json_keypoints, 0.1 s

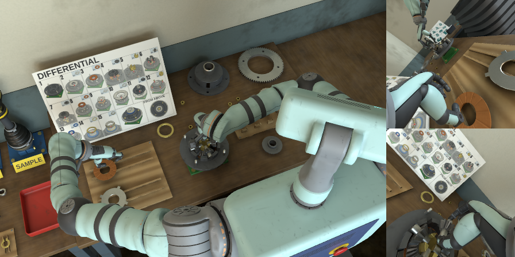R 433 57 118, 0 -1 -100, 100 -1 0, 24, tips 12 14 104, 13 63 105, 6 38 53. L 475 366 40, 0 -9 -100, 0 100 -9, 18, tips 14 -18 91, 14 -61 92, 5 -36 62. Base. Camera -156 301 1180, 49 -18 -85, -37 -93 -1
{"right": {"points": [432.1, 57.6, 238.1, 410.4, 57.0, 118.0, 454.9, 56.5, 118.2], "thumb": [12.5, 13.6, 104.2], "index": [13.0, 63.3, 105.4], "middle": [5.6, 38.0, 52.8]}, "left": {"points": [475.6, 376.6, 159.3, 475.1, 384.8, 38.1, 475.1, 346.9, 41.5], "thumb": [13.6, -17.8, 90.8], "index": [13.9, -60.5, 91.7], "middle": [5.5, -36.2, 61.9]}, "base": [0.0, 0.0, 0.000]}

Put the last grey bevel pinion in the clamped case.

{"right": {"points": [431.0, 56.3, 224.5, 417.1, 55.6, 104.4, 446.1, 55.3, 104.6], "thumb": [13.5, 27.7, 101.6], "index": [14.4, 48.8, 102.5], "middle": [5.6, 38.1, 52.7]}, "left": {"points": [475.6, 376.2, 159.4, 475.1, 384.6, 38.2, 475.0, 346.3, 41.6], "thumb": [13.5, -17.5, 90.8], "index": [13.8, -60.6, 91.7], "middle": [5.5, -36.2, 61.5]}, "base": [0.0, 0.1, 0.000]}
